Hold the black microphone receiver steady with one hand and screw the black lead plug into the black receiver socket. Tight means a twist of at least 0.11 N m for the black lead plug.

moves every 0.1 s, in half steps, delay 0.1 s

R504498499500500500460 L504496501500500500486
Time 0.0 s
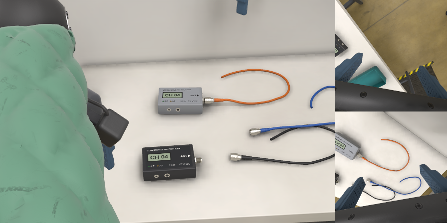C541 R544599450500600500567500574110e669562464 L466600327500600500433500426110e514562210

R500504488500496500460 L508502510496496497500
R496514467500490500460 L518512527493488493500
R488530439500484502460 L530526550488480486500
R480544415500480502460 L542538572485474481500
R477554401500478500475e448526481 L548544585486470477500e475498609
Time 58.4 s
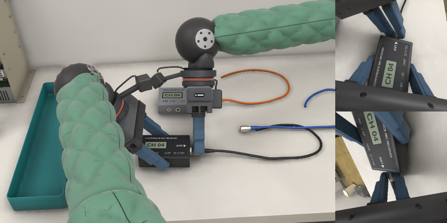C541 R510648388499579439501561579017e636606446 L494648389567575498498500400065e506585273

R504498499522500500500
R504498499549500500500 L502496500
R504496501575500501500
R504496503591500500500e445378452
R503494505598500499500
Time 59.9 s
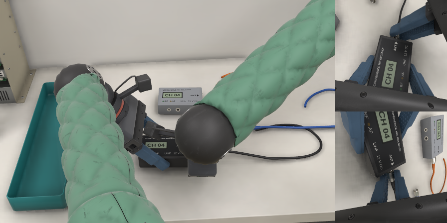C541 R510647389501584554502446584014e616563423 L494648389567574499498500400065e506585274

R503498496411500501500e557600591
R501498496402500501500
R499498494400500503500
R499498494406500504500e543644546 L502496498
R501496496418500502500
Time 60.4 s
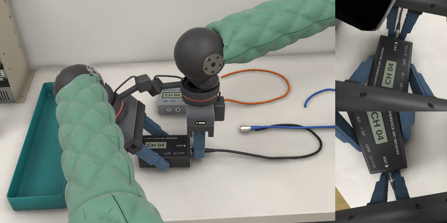C541 R510648388500597476502524597014e631591444 L494648389567574499499500400065e506585273

R501496496437500501500
R501496496455500502510 L505496497
R502496498475502502505
R502496498494502501500e490514490
R504498499522500500500e484468489
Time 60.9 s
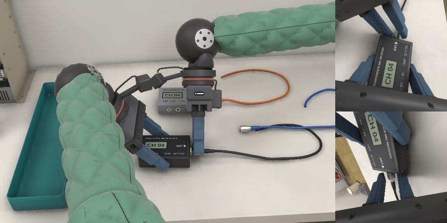C541 R510648388498578438502562578019e636606446 L494648389567574498497500400065e506585273

R504496501549500500500 L502496500
R504496501573500498500
R504496503590500497500e446380450
R502494502598500499500
R501494504602500499500 L502496498
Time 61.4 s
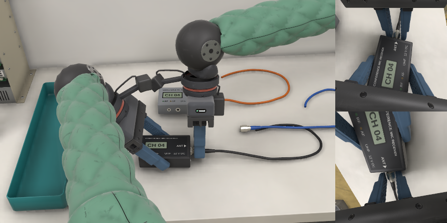C541 R510648388500600498502502600019e626579439 L494648389567574498497500400065e506585273

R503494505594500498500e424408398
R504492503584500498500
R503492505563500499500
R504496501543500499481 L504496503
R504496501524500500500
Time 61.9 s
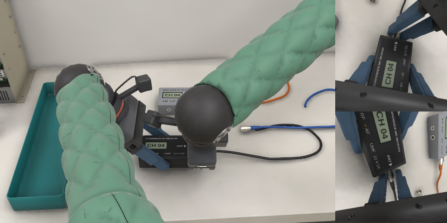C541 R510647389501581559502441581016e613561418 L494648389567574498498500400065e506585274

R502498500508500499500
R502498498480500501500
R502498498451500502500e527548555
R502500498425500501500
R501500496410500503500e554596588
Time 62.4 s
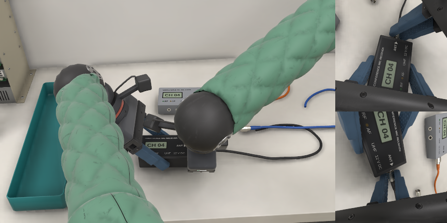C541 R510647389501590543502457590014e619567428 L494648389567574499498500400065e506586273

R501500496402500503500
R501496494400500503500 L504496499
R501496494408500502500
R499496496420500503500e525624521
R501496496439500502500
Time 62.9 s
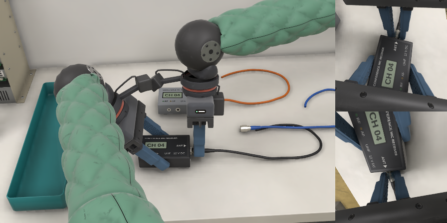C541 R510648388499592462502538592014e633596445 L494648389567575499499500400065e506585273

R500496498455500502510 L505496497
R500496498473500501505
Le503506527
R502498498496500501500 L502496500
hold
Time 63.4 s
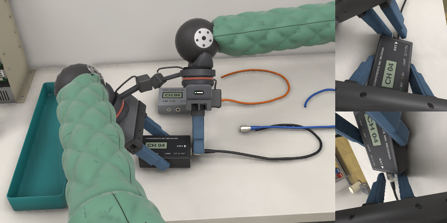C541 R509647388499578438501562578019e635606446 L494648389567574498497500400065e506584273

L504496501
R502496500
hold
hold
R506496501527502499500
R506496501553502499500
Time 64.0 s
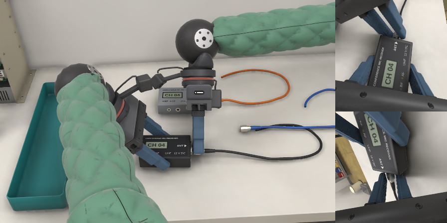C541 R510648388499579438501562579019e635604446 L494648389567574498498500400065e506584273

R504494499575500499500e458392471
R504496503589500499500 L502496498
R504494503598500499500
R503496505600500499500e425388408
R501494504594500498500 L502496500
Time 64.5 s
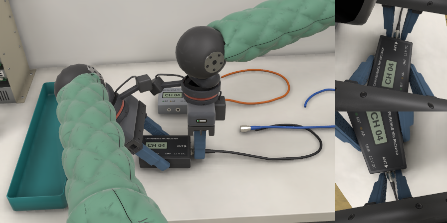C541 R510648388500599515502485599019e623573434 L494648388567574498497500400065e506584273

R501492504584500498500
R502494502563500499500
R504494501545500500481e457482434
R504496501524500500500
L504496501
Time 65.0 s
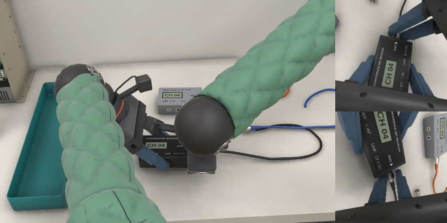C541 R510647389501579561502439579017e612559417 L494648389567574498498500400065e506584274

R502498500480500501500
R502498500451500500500
R502500500425500501500e547572583
R503500496410500503500
R501498496402500503500
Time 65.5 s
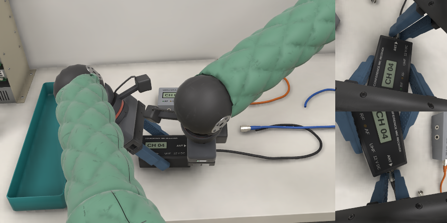C541 R510648388500598519502481598014e623571433 L494648389567574499499500400065e506584273

R501498496400500501500
R499496496406500502500e537640543 L502496498
R499496496420500503500 Le504514523
R501496496438502504500
R503500496457502503510e506578499 L505498497
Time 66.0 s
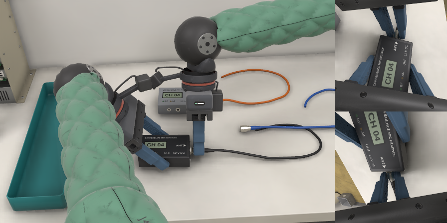C541 R510648388500587451502549587014e634601446 L494648389566575499498500400065e506584273

R500496498475500502505
R502496498488500500500
L504494499
R502498500
hold
